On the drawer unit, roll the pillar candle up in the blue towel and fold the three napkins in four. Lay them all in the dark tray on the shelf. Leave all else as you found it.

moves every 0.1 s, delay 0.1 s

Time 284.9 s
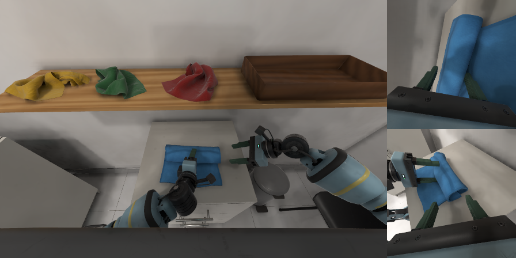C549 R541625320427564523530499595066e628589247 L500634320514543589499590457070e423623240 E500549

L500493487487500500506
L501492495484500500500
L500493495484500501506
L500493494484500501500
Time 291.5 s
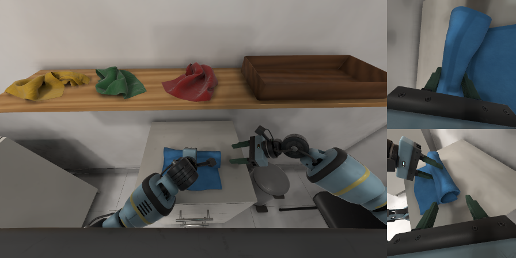C549 R541625320427564523530499595066e628589247 L500636322514569571498572430045e431623244 E500549

L500500500516500499500
L500501500516500499500
L499501500516500500500
L500501500514500500500
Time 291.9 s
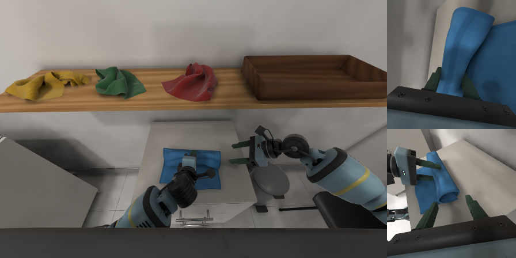C549 R541625320427564523530499595066e628589247 L500636322515553584498585447045e427624239 E500549

L500501500509500500500
hold
hold
hold
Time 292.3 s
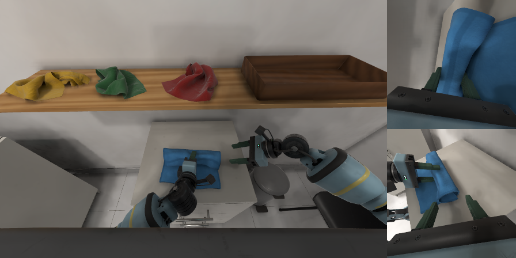C549 R541625320427564523530499595066e628589247 L500636322515543589498590457045e426625236 E500549

L500500501500500500510
L500500501500500500506
hold
L500500500
L500499495500500500503
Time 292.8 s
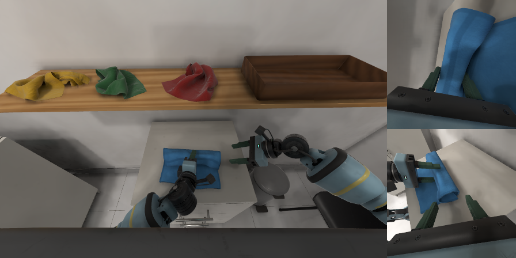C549 R541625320427564523530499595066e628589247 L500636322515543589498590457051e426625236 E500549

L500498485
L500497474500500500512
L500495466e494503481
L500494468496500500507
